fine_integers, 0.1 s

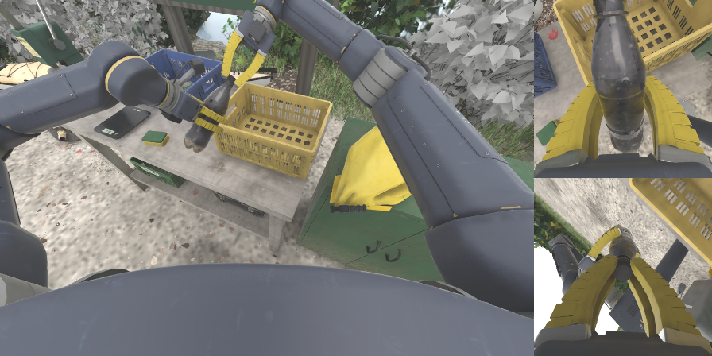R 593 120 1212, -56 54 -63, -14 -81 -57, 17. L 537 176 1123, 49 -40 -77, -67 -74 -5, 57. Camera 91 2 1473, 56 2 -83, 3 -100 0
59253,12017,121190,-23865,-684,7894,1685,53745,17558,112311,25923,-10208,9488,5690

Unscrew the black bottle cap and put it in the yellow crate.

59499,11783,121492,-23870,-713,7909,324,53740,17569,112319,25924,-10211,9485,5248
